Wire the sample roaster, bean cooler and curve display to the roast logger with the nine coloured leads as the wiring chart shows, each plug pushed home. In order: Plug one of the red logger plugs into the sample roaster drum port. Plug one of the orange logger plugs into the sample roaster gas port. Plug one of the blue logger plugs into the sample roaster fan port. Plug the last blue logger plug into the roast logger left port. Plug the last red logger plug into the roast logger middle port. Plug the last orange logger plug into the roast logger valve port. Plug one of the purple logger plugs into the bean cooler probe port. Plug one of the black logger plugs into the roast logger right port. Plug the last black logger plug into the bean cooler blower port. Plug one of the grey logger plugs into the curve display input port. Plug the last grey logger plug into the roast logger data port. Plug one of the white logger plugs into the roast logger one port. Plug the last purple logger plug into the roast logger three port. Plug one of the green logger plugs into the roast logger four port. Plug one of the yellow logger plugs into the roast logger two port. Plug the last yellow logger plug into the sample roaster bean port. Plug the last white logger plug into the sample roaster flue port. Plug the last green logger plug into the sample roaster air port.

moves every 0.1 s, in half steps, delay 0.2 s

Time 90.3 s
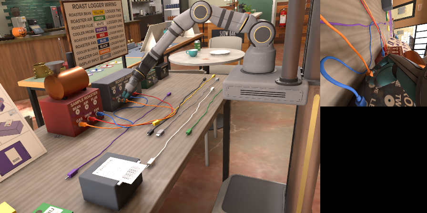C522 R449601531449583522459500409002t514528604i514548605m505537554e542512535

R486498515500500500500
R482500517
R479500517
R475500519
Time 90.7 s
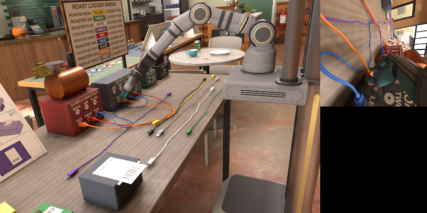C522 R448601531450584522460500408002t515528604i513548605m505537553e541514535

R475500516
R477500513
R481500515
R485500516i506471484
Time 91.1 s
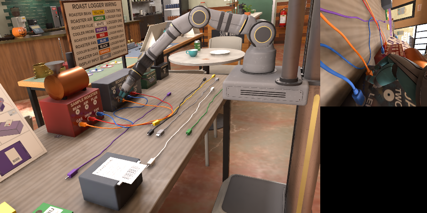C522 R445601532450584521460500408001t516529604i514548605m505537553e540517534

R489502514
R491502511
hold
hold
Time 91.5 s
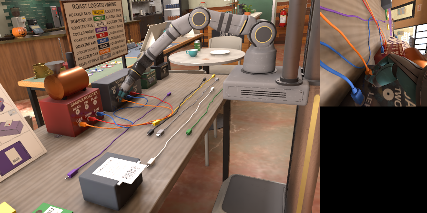C522 R445601533450584521460500408001t518529604i514548605m505537553e540517534

hold
R491502508t499521491i504477489
Rt499507498i501492497
R492502507t500499500i500501500
R494502505t500499500
R496502502t499498500i500501500
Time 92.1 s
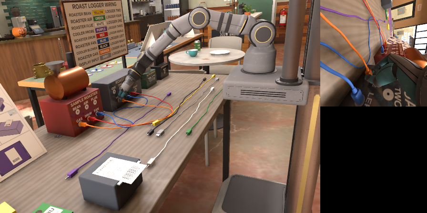C522 R445601533450584522460500408002t518528604i514549606m505537553e540517534

R502498497t500498500i500501500
R509486494t499494500i500506500m500500501
R518470493t496492500i499508499m500498503e514464505
R530450490499502502500t495494500m500499506
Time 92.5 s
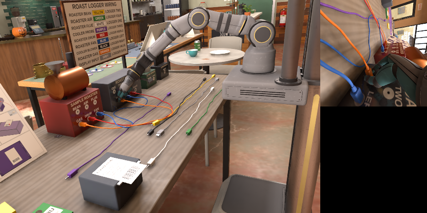C522 R444601533450583522459500409006t518525604i514551606m505537553e540516534

R543438490498506503500t496498501i499503500
R557446498496516509500m500500505
R567464511496526515500m500501504
R574486522495534516500t499501500
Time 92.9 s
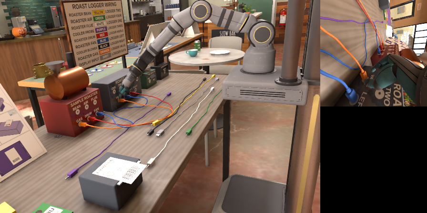C522 R449593531449583523458499409015t514519604i513559605m505536558e545505536

R573500526496536515500m500500502
R571506529496540515500m500500501
R567506531498544516500m500500501
R561504532499548514500
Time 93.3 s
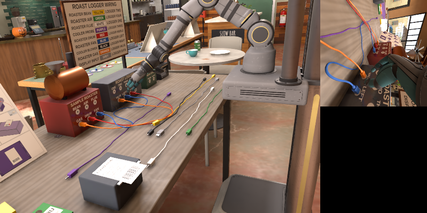C522 R461590534446579530442491419014t513520605i513558606m505536562e552495539

R557502531499548512500
R551502529498548506500
R548502526498548503500
R546502522497550500500
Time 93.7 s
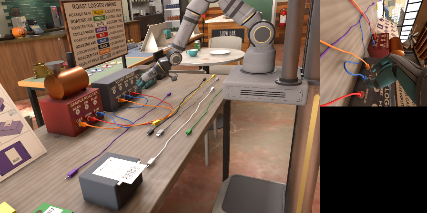C522 R471591539450575542424485437014t513520605i513558606m505536562e554491531

R543502520497550498500
R541500519497550498500
R538502519495548496500
R537500518495548496500
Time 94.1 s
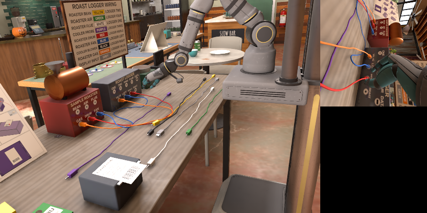C522 R479592543463576553410484461014t513520605i513558606m505536562e556489524

R534500518495548494500
R532500517495548494500
R532502517496548492500
R532502517496548492500
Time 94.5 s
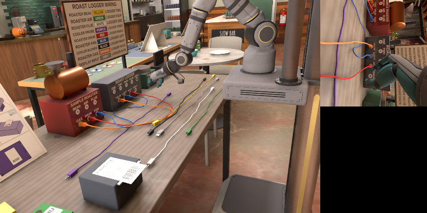C522 R486592547481578559402485487014t513520605i513558606m505536562e557488518

R531502516494548491500
R531502516494548491500
R529502518494548491500
R531502519494548491500
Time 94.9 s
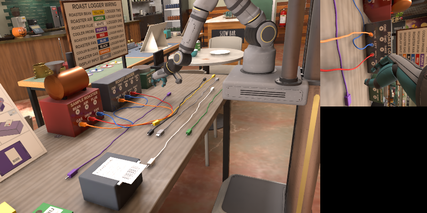C522 R492592549501580560402490515014t513520605i513558606m505536562e558488513

R529502518493546492500
R528502516493542492500
R523502515495538494500
R519500512496530492500
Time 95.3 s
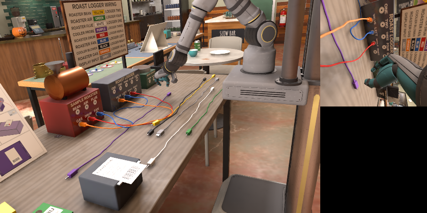C522 R497593552520582554409495541014t513520605i513558606m505536562e557489514

R516500509496522495500
R510500507498514496500
hold
hold
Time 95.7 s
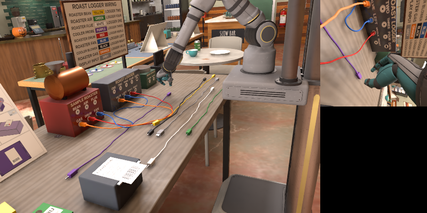C522 R501593553532582547417500556014t513520605i513558606m505536562e556490515

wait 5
R500498503
hold
hold
hold
R497506508500496500500
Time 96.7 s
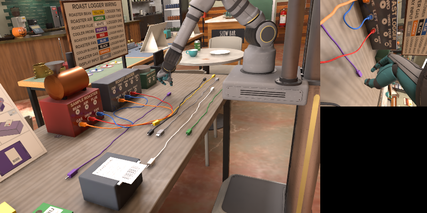C522 R501593554533582547418500557014t513520605i513558606m505536562e556490515

R493512515500490500500
R489524524499484502500
R488532531499480502500
R495546536500482500500
R502554537500486500500
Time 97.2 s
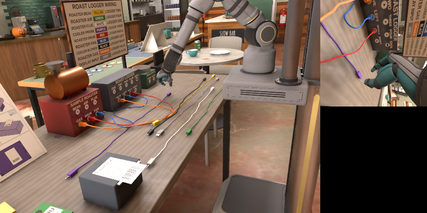C522 R500595556530582549415500552014t513520605i513558606m505536562e554492516

R508556532
R511550526
R510540520
R508530516
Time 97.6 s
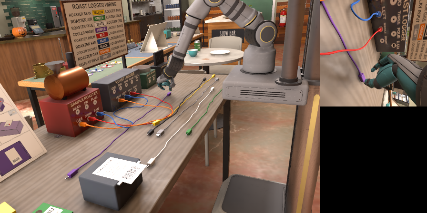C522 R500604562526582551411500546014t513520605i513558606m505536562e549497516

R506518509
hold
hold
hold
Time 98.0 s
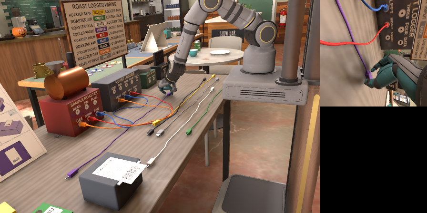C522 R501609564526582551411500545014t513520605i513558606m505536562e547500516

R499502502t500504500i500496500
Rt500506500i500494500
Ri500494500
R502502501t500505500i501494500
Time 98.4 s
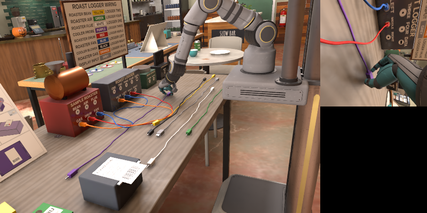C522 R501610564526582551411500545010t513523605i513556606m505536562e547500516

R502500501t500505500i501494500
Rt500505500i501494500
R500498500t500502499i500496499
R500496503t500506498i501492497m500500499
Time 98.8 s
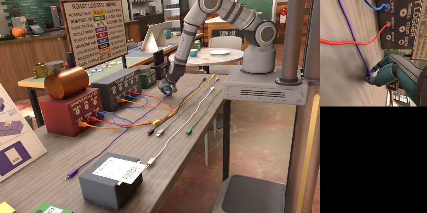C522 R501610564526582551411500545004t513527605i513551606m505537562e547500516

R500482503t501511496i502488495m500500497
R500466503t501509497i502492497
R500442503t501507498i501494498m500500497
R500426503500496500500m500500497
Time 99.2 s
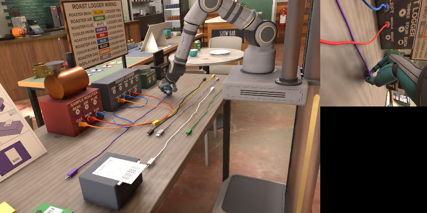C522 R501607564526582551411500545003t513527605i513549605m506537560e548498516

R500420510500486500500
R499428517500476500500m500500497
R499452527500466500500
R500476530500460500500
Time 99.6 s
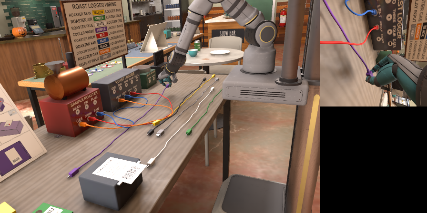C522 R501595565522582553408500539003t513527604i513550605m506537557e556489518

R500494533500456500500
R502500534500454500500
R502502534500454500500
R501502531500452500500t500508498i501492498m500501499
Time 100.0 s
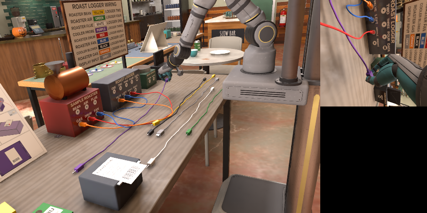C522 R500592570509582557401500516003t513527604i513550605m506537556e560486524

R498502532498452499500t500509497i501491497m500501498
R498502532498452499500t501511497i502489497
R498502532497454500500t501512496i502488495m500500498
R499502534499454502500t501513496i502487495
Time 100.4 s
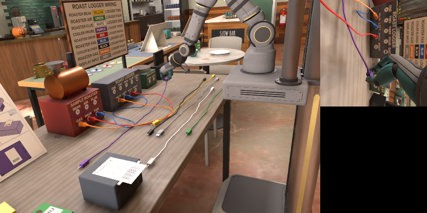C522 R500593576494582557401501489003t513528604i513550606m506538554e563485536

R499500534499452502500i502486495
R499500534500452500500
R499502534500452500500
R496502535499452502500
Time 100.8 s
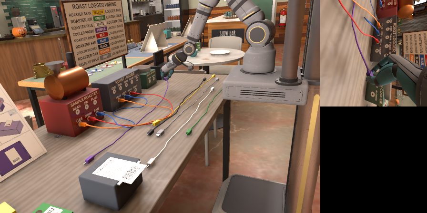C522 R499593581479582553407500463003t513528604i513549606m506538553e568486549

R498500536499452502500
R498500536499454502500e526528558
R499500537502454501500
R498504536500454500500t501512496i502489495
